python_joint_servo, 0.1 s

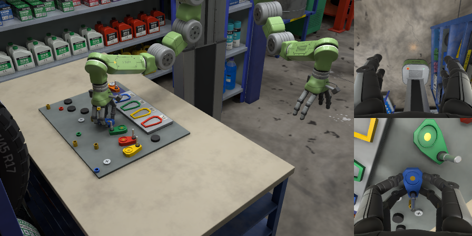R joints 80 4 45 58 128 136 98, 160 -659 28, 0 0 -100, 64 -77 0, 35, tips 18 -26 146, 18 25 146, -18 20 145, -18 -21 145. L joints -15 35 10 68 120 148 -135, 601 57 76, 0 0 -100, 0 -100 0, 126, tips 18 74 147, 18 -74 147, -18 -74 147, -18 74 147. Torso joints 747. Base. Camera 1335 -1005 826, -72 42 -55, 51 86 -1
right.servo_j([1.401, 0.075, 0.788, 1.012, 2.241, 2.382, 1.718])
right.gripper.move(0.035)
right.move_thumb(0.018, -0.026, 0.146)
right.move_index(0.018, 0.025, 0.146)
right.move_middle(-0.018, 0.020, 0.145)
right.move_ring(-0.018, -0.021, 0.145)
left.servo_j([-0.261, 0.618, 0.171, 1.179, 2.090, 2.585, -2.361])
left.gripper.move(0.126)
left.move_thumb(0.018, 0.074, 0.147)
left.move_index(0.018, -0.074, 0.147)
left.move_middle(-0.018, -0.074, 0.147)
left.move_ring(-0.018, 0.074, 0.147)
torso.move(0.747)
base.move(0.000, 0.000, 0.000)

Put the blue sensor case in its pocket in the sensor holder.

right.servo_j([1.406, 0.052, 0.814, 1.017, 2.228, 2.400, 1.675])
right.gripper.move(0.021)
right.move_thumb(0.018, -0.010, 0.140)
right.move_index(0.018, 0.001, 0.138)
right.move_middle(-0.018, 0.002, 0.138)
right.move_ring(-0.018, -0.003, 0.139)
